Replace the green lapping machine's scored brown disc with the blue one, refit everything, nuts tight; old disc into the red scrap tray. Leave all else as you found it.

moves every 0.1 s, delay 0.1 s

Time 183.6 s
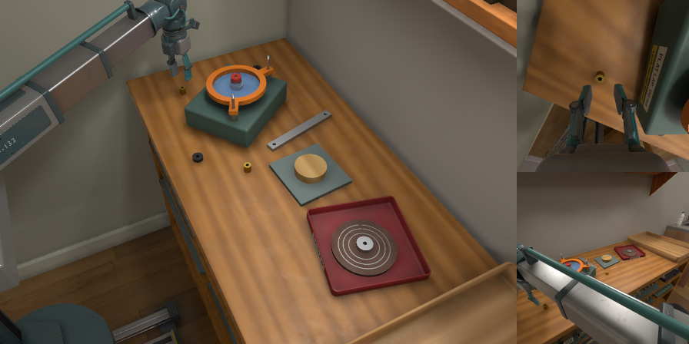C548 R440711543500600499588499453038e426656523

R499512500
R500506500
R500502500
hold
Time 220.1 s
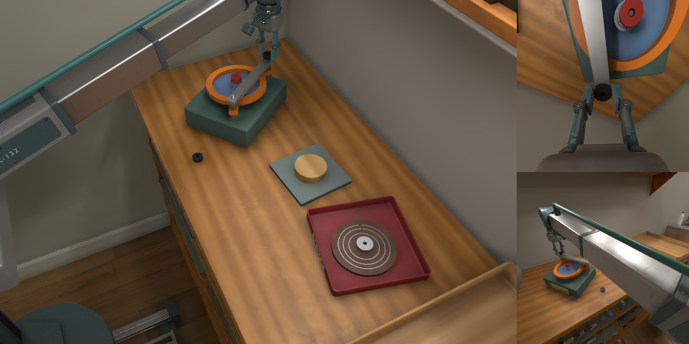C548 R507686534500600500419500559029e488633519

R500501500500496501500
R500501500500472500500
R500500500500449500500
R500500500500433500500
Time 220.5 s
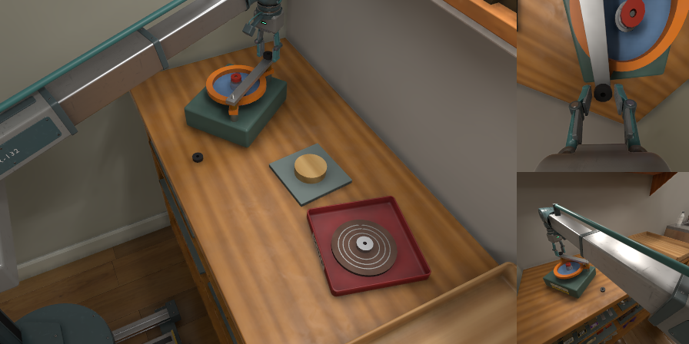C548 R507686534500600500408500538038e488634519

R500500500500428500500
R500500500500427500500
R500500500500427500500
R500500500500426500500
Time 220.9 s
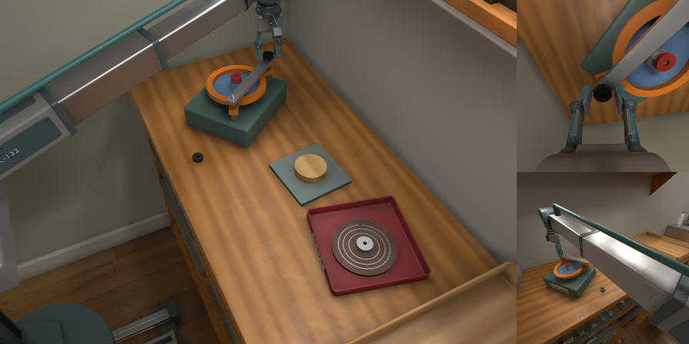C548 R507686534500600500412500453038e488634519

R500500500500426500500
R500500500500426500500
R500500500500427500500
R500500500500427500500
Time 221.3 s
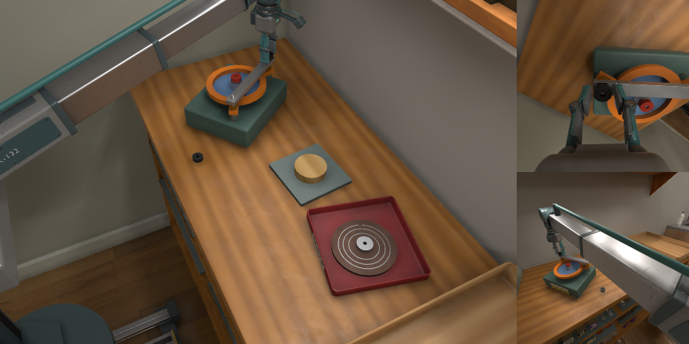C548 R507686534501600500471500404038e488634519

R500500500500427500500
R500500500500427500500
R500500500500427500500
R500500500500426500500
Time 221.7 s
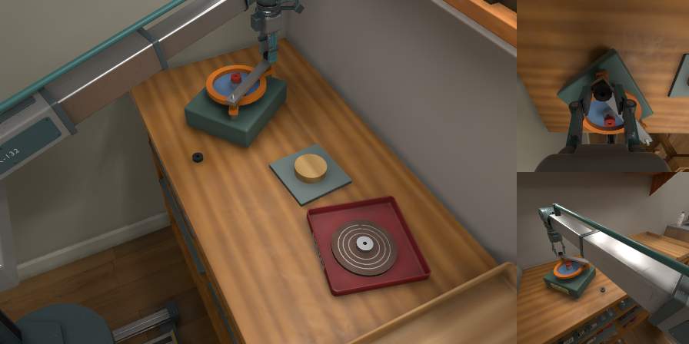C548 R507686534500600500557500418038e488634518

R500500500500426500500
R500500500500426500500
R500500500500427500500
R500500500500427500500
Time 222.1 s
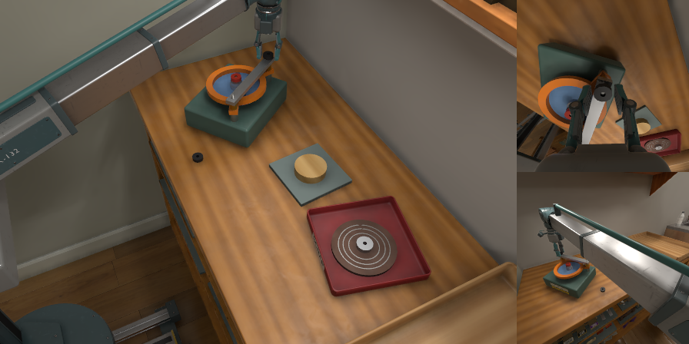C548 R507686534500600501600500494038e488634518

R500500500500427500500
R500500500500427500500
R500500500500426500500
R500500500500426500500
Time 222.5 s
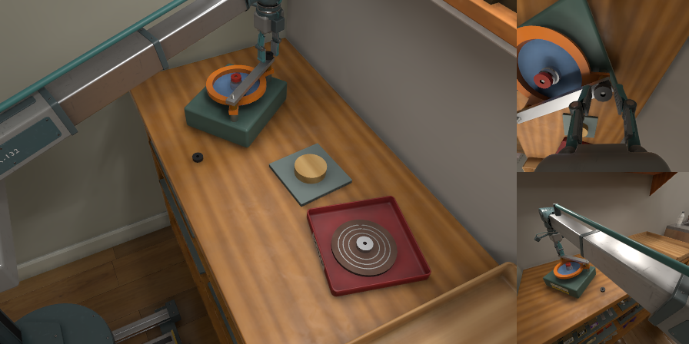C548 R507686534499600500568500574038e489634518

R500500500500426500500
R500500500500427500500
R500500500500431500462
R500500500500452500500
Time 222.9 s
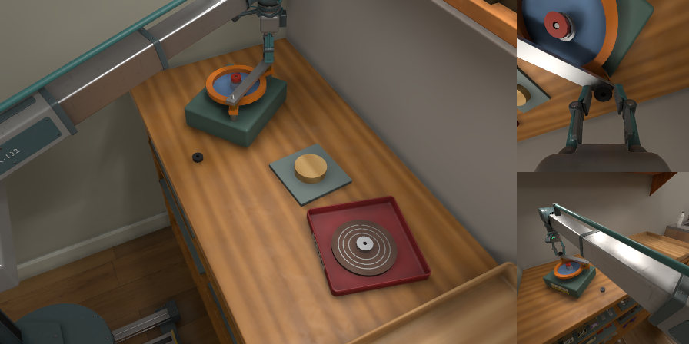C548 R507686534499600500484500599038e489634519

R500500500500475500500
hold
hold
hold
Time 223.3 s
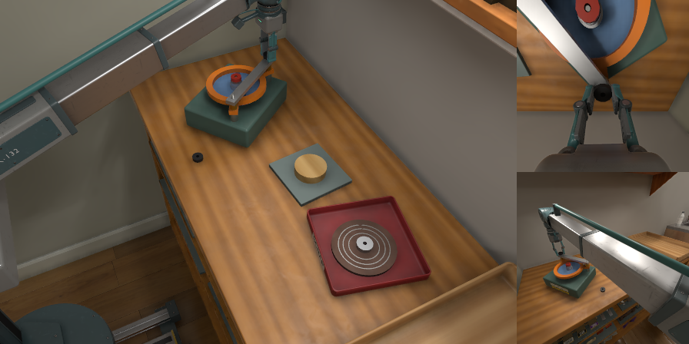C548 R507686534500600500454500589028e489634519

hold
hold
R500500500500525500500
R500500500500550500500
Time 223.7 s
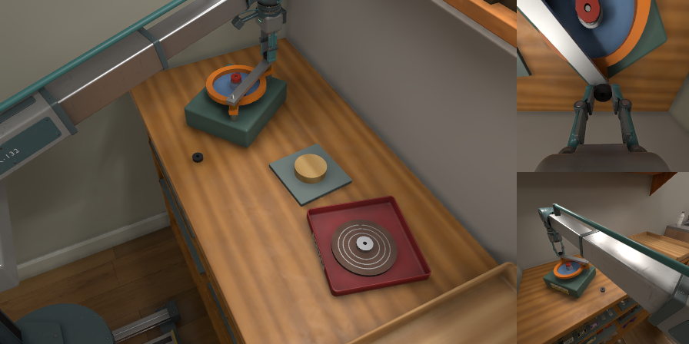C548 R507686534500600500455500589027e489634519

R500500500500568500500
R500500500500572500500
R500500500500573500500
R500500500500574500500
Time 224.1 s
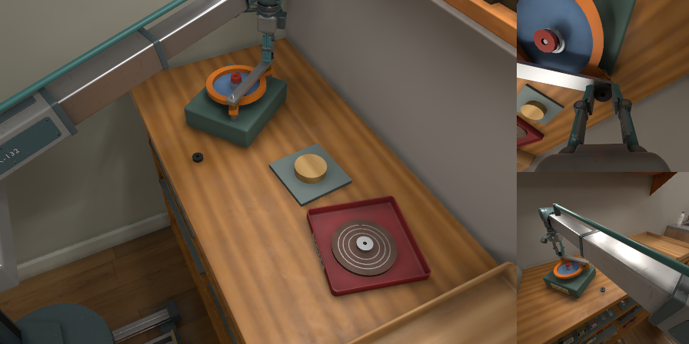C548 R507686534499600500532500595027e489634519

R500500500500574500500
R500500500500574500500
R500500500500573500500
R500500500499573500500
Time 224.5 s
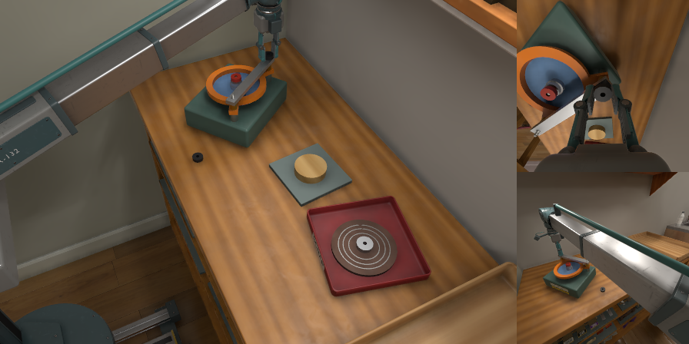C548 R507686534500600501594500534027e489634518

R500500500499573500500
R500500500499574500500
R500500500500574500500
R500500500500574500500
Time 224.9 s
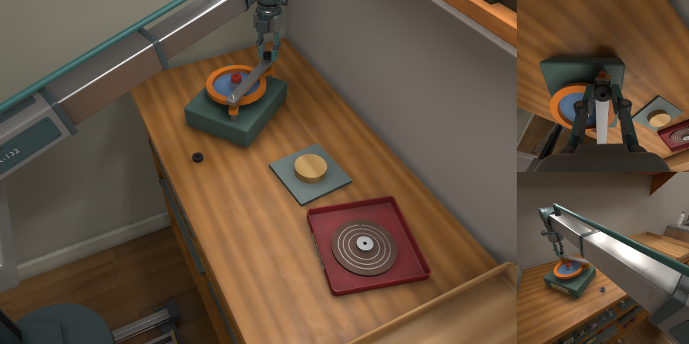C548 R507686534500600500585500448027e489634518

R500500500500573500500
R500500500500573500500
R500500500500573500500
R500500500500574500500
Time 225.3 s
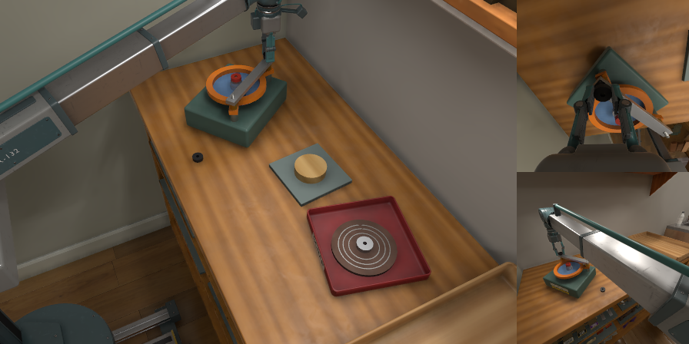C548 R507687534500600500512500401027e488634518

R500500500500574500500
R500500500500574500500
R500500500500573500500
R500500500500573500500
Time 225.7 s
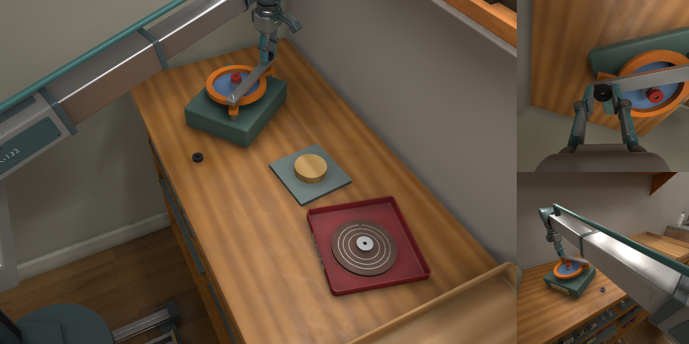C548 R507687534500600500422500437027e488634519

R500500500500573500500
R500500500500574500500
R500500500500574500500
R500500500500570500500
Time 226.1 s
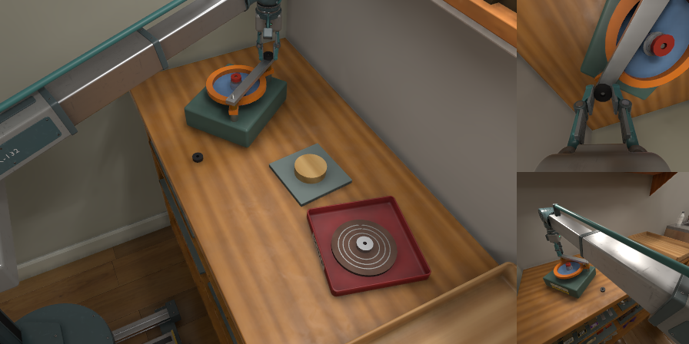C548 R507687534500600500401500511027e488634519

R500500500500551500500
R500500500500529500511
R500500500500509500500
R500500500500495500500
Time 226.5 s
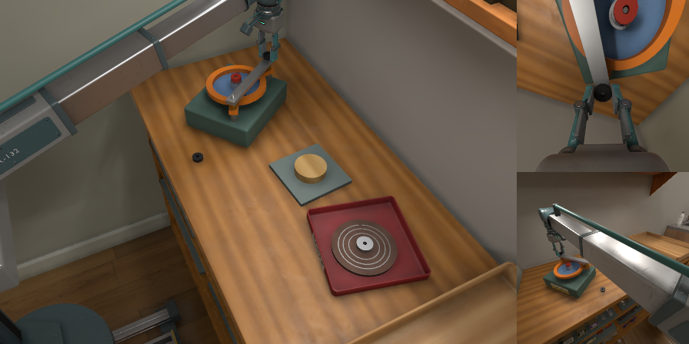C548 R507687534500600500422500563027e489634519

R500500500500471500500
R500499500500449500500
R500500500500433500500
R500500500500428500500
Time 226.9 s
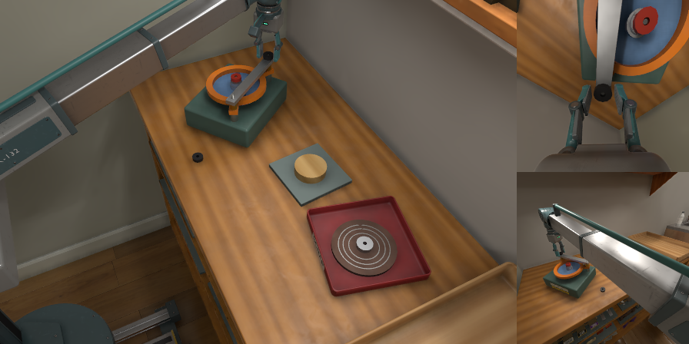C548 R507687534500600500402500518039e488634519

R500500500500427500500
R500500500500427500500
R500500500500427500500
R500500500500427500500
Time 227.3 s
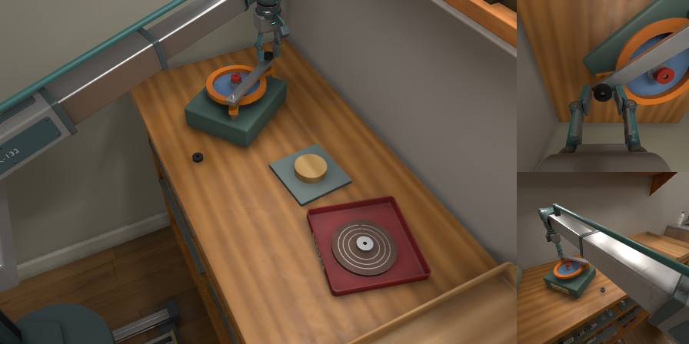C548 R507687534500600500418500443039e488634519

R500500500500426500500
R500500500500426500500
R500500500500426500500
R500500500500427500500
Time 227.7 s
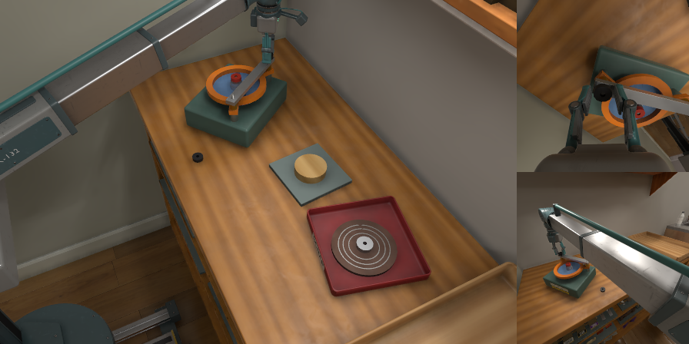C548 R507687534501600500493500400039e488634518

R500500500500427500500
R500500500500427500500
R500500500499427500500
R500500500500427500500
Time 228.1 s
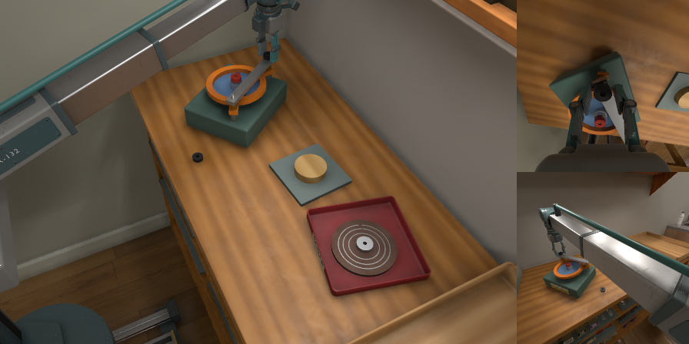C548 R507687534500600500581500441039e488634518

R500500500500426500500
R500500500500426500500
R500500500500426500500
R500500500500427500500
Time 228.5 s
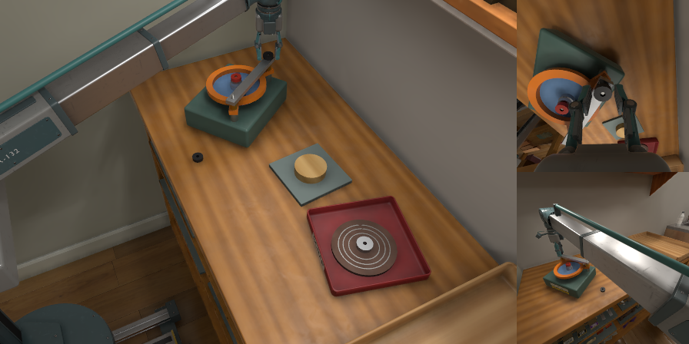C548 R507687534500600500596500527039e489634518

R500500500500427500500
R500500500500427500500
R500500500500426500500
R500500500500426500500
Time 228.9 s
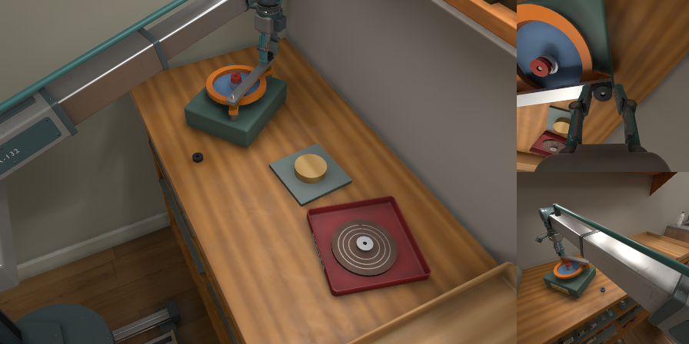C548 R507687534500600500549500587039e489634518

R500500500500427500500
R500500500500431500461
R499500500500452500500
R500500500500475500500
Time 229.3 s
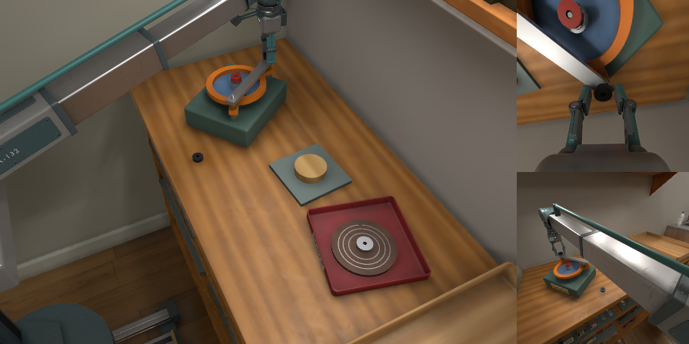C548 R507687534500600500460500592038e489634519

hold
R500500500
hold
hold
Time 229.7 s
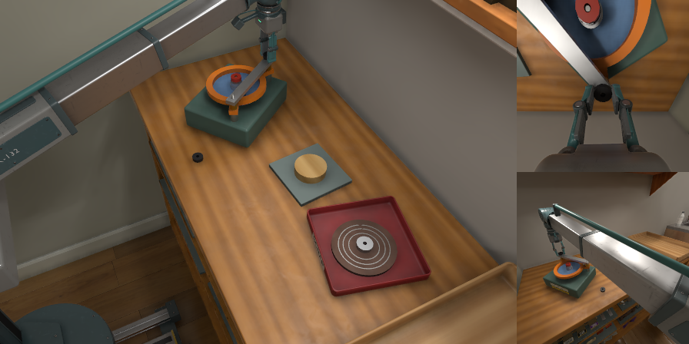C548 R507687534500600500454500589029e489634519

hold
hold
hold
R500500500500523500500
R500500500500546500500
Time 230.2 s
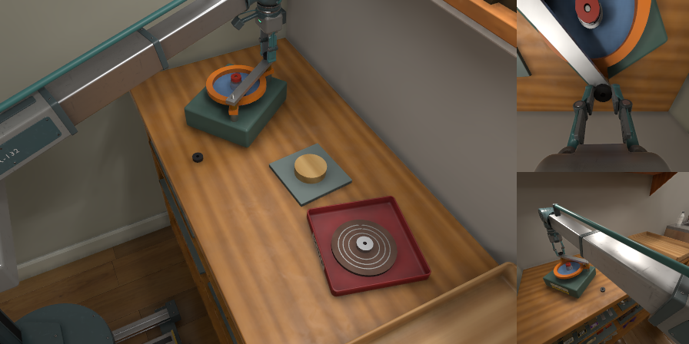C548 R507687534500600499455500589028e489634519

R500500500500563500500
R500500500500567500500
R500500500500568500500
R500500500500568500500
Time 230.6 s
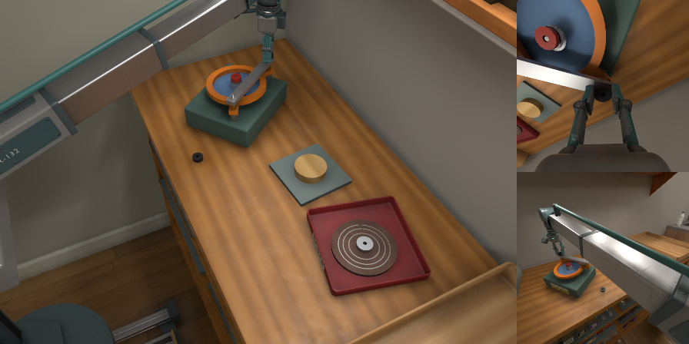C548 R507687534499600500526500596028e489634519

R500500500500568500500
R500500500500568500500
R500500500500568500500
R500500499500568500500
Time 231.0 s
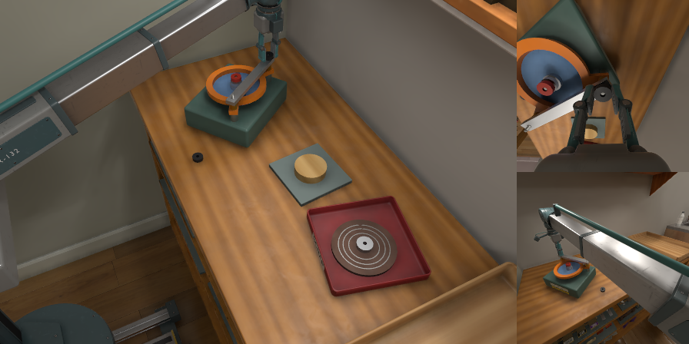C548 R507687534500600500589500545028e489634518

R500500499500568500500
R500500499500568500500
R500500499500568500500
R500500500500568500500
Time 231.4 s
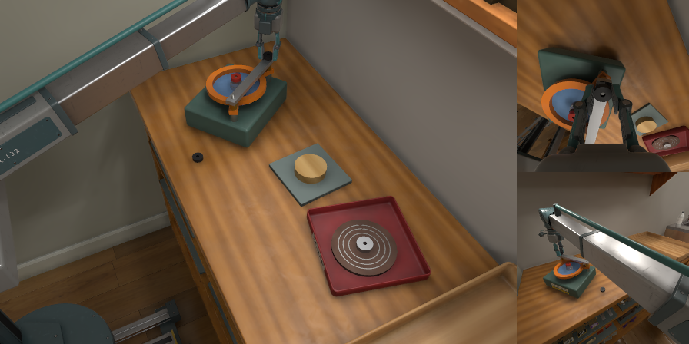C548 R507687534500600501594500465028e489634518

R500500500499568500500
R499500500500568500500
R499500500500568500500
R499500500500568500500
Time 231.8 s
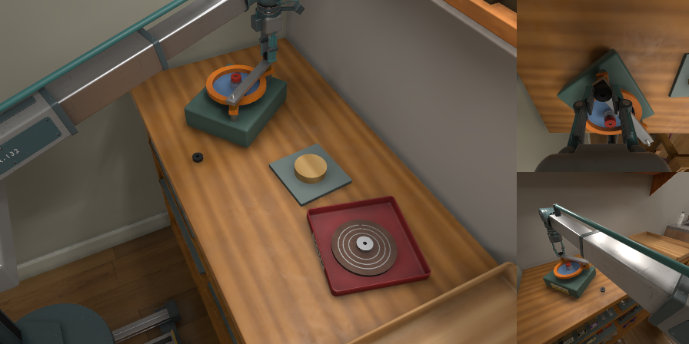C548 R508687534500600500537500407028e488634518

R500500500500568500500
R500500500500568500500
R500500500500567500500
R499500500500565500500
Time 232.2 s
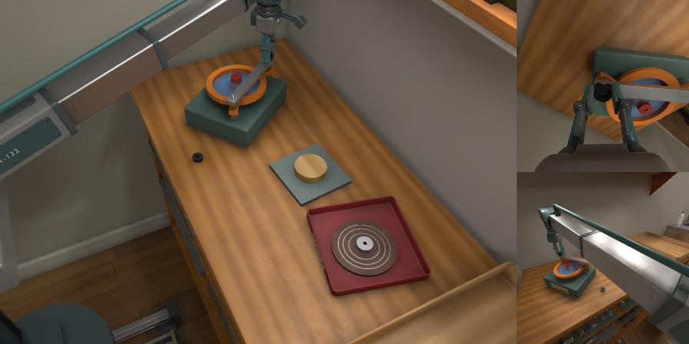C548 R507687534501600500456500410028e488634518

R499500500500555500500
R499500500500544500500
R500500500500535500500
R500500500500531500500
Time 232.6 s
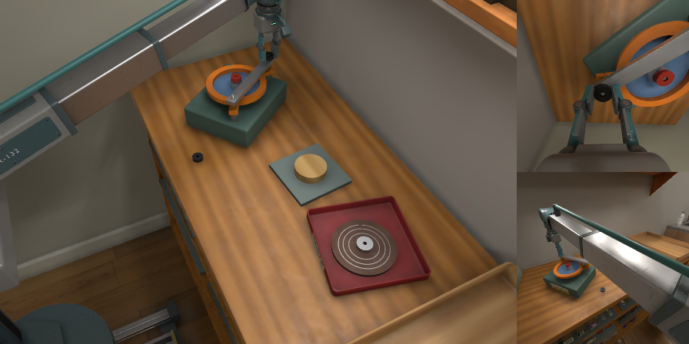C548 R507687534500600500411500455028e488634519

R500500500500530500500
R500500500500531500500
R500500500500531500500
R500500500500531500500
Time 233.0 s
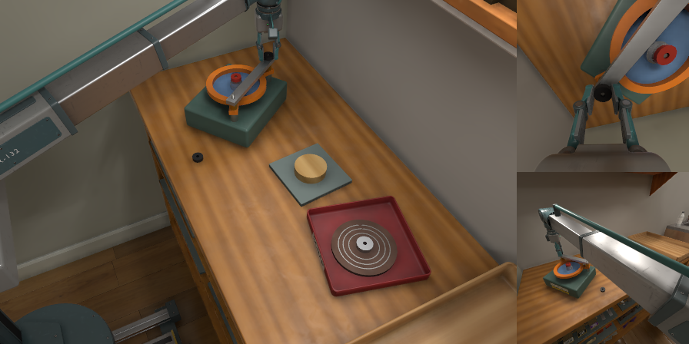C548 R507687534500600500400500495028e488634519

R500500500500531500500
R500500500500531500500
R500499500500525500500
R500499500500517500500
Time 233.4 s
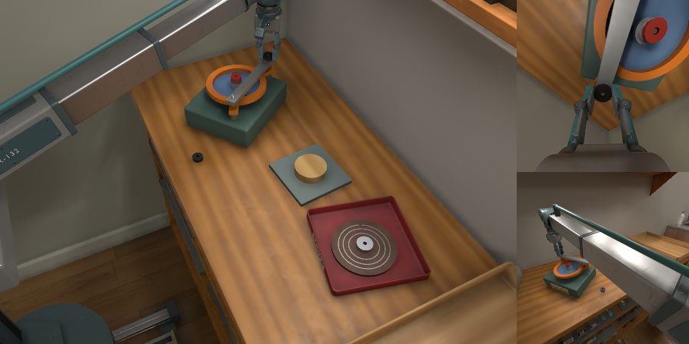C548 R507687534500600499404500526027e488634519

R500499500500513500500
R500499500500512500500
R500499500500512500500
R500500500500498500500
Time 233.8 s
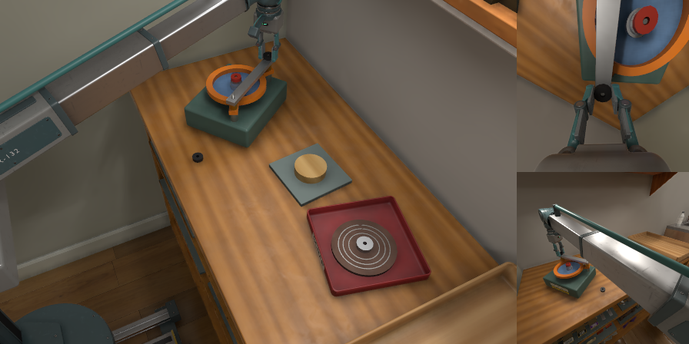C548 R507687534500600499408500540027e489634519

hold
hold
hold
hold
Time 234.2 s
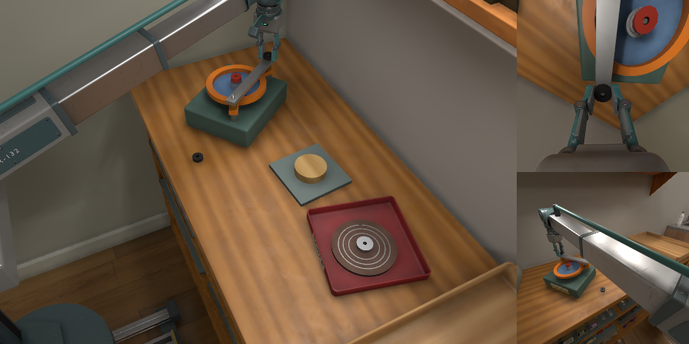C548 R507687534500600499408500539027e489634519

R500500500500498500514
hold
hold
hold
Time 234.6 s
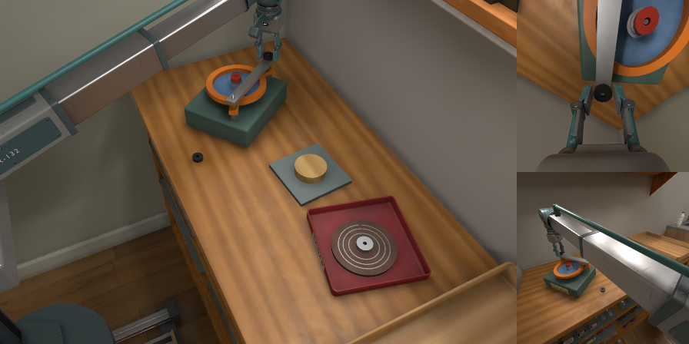C548 R507687534500600499407500538040e489634519

hold
hold
R500489500
R499479498500499500503
R492471490500494500500
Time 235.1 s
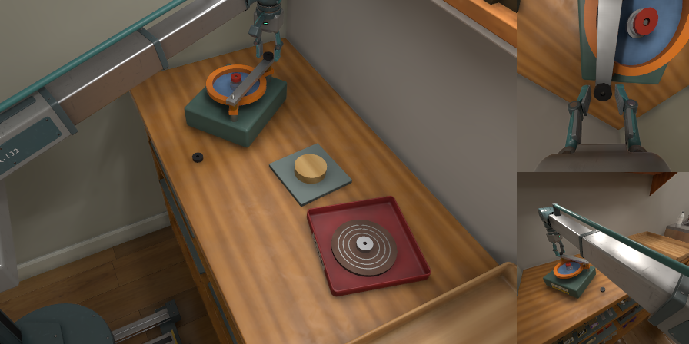C548 R507684534500600499407500537041e489631519

R484471478500487500500
R472478462500474500500
R463486449500461500500
R457496442500450500500
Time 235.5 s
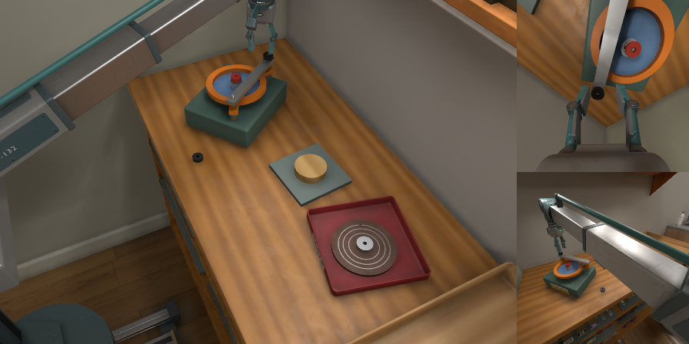C548 R501676526500600499402500517044e484625513

R456503440500444501500
R456509441500440501500
R457515441500439501500
R457521443500439500500
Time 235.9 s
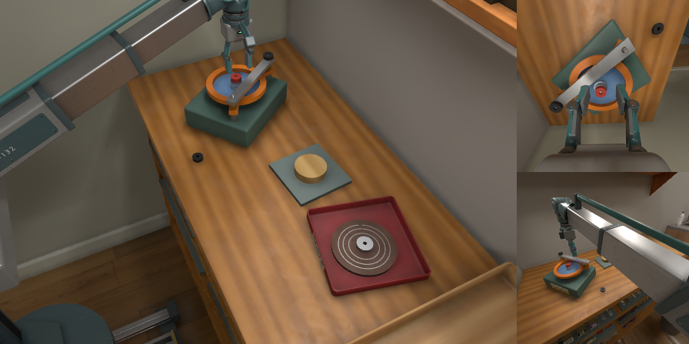C548 R483678502500600500418500443044e464627487

R458526444500439500500
R460532446499439500500
R462537449499439500500
R466545454500439500500
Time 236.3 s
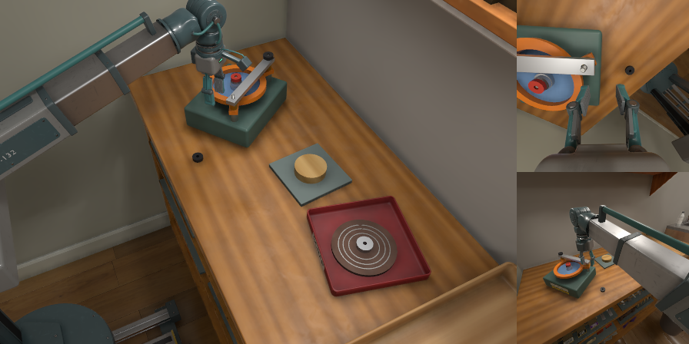C548 R468689483500600500478500402044e448637469

R470552459500439501500
R477556469500441501500
R483556478499446500500
R491546487500457500500
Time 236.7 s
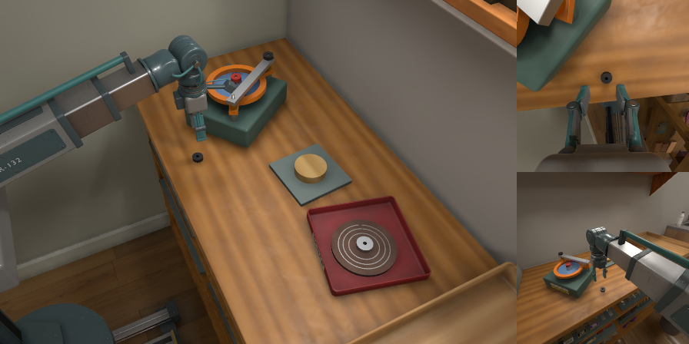C548 R459708471500600500548500412044e439654457

R496535493500469500500
R499521498500483500500
R499513500
hold
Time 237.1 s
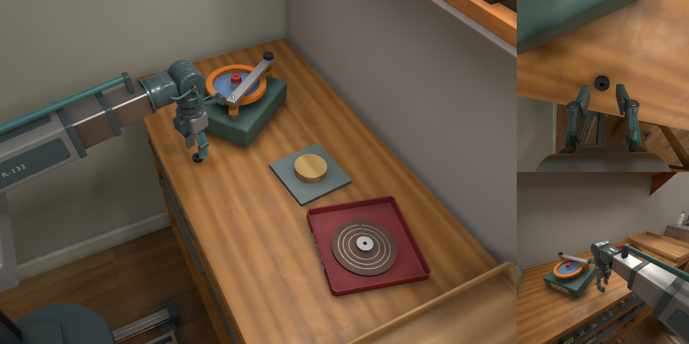C548 R458717469500600500570500429044e437661455

R500502500
R500500500500500500500
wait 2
R500510500
R500519501
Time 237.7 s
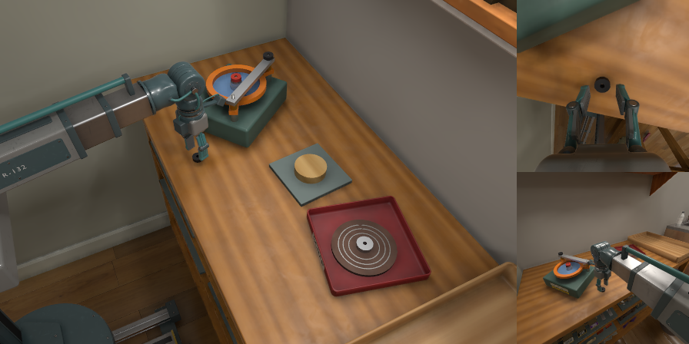C548 R458719469500600500571500429044e437663455

R500520501
R500512501500500500460
R500505500500500500460
R500502500500500500460
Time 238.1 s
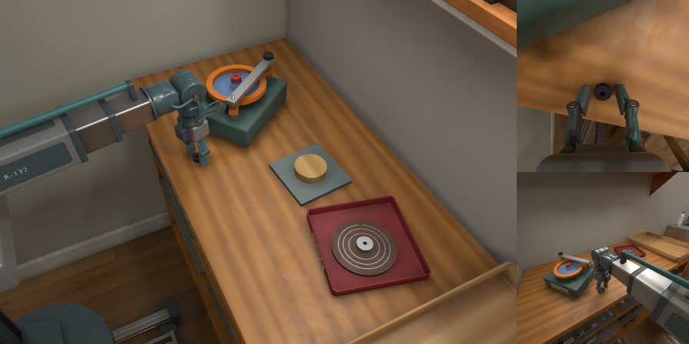C548 R458724469500600500571500429042e437667456

R500502500500500500462
R500501500
hold
hold
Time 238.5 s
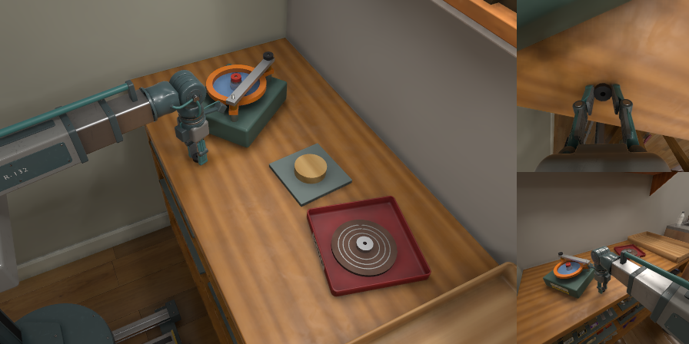C548 R458724469500600500571500429029e437668456

hold
hold
R500495500
R500488500500499500500
R501478501500494500500
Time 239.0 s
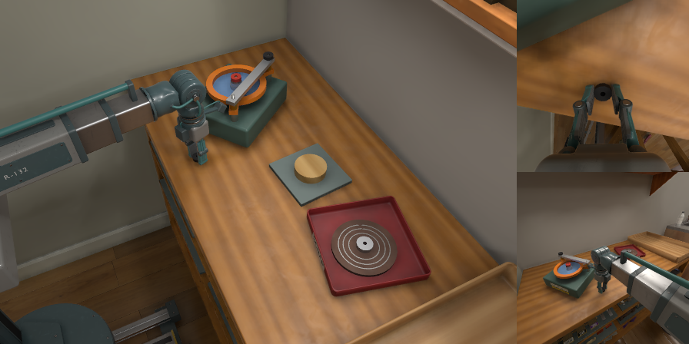C548 R458724469500600500571500429029e437667455

R503470503500487500500
R507463506500473500500
R511459509500460500500
R514457511500449500500
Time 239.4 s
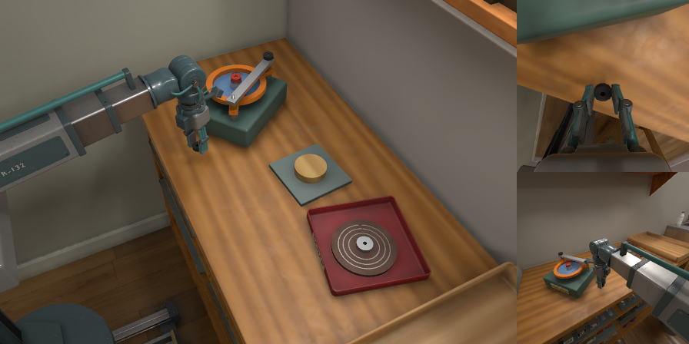C548 R459713470500600500584500446029e438659456

R516457513500443500500
R518458515500440500500
R520459516500438500500
R521460517500438500500
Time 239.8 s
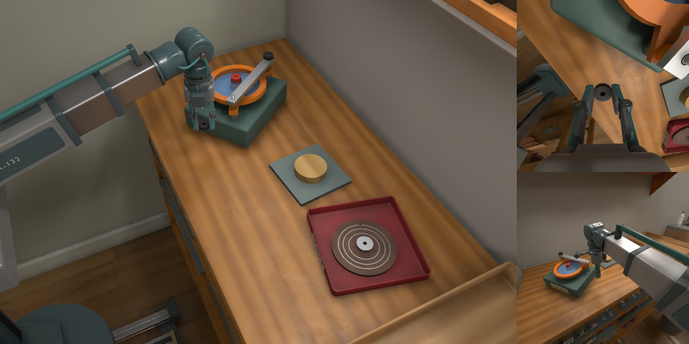C548 R465697475500600500599500512029e444646461

R522461518500438500500
R523463520500438500500
R524465520500438500500
R524470520500438500500
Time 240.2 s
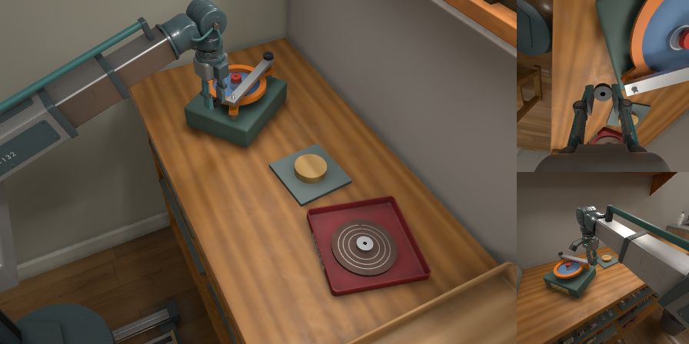C548 R473683482500600500564500577029e452634467

R522477519500439500500
R519488516500442500500
R516497513500447500500
R511507509500459500500
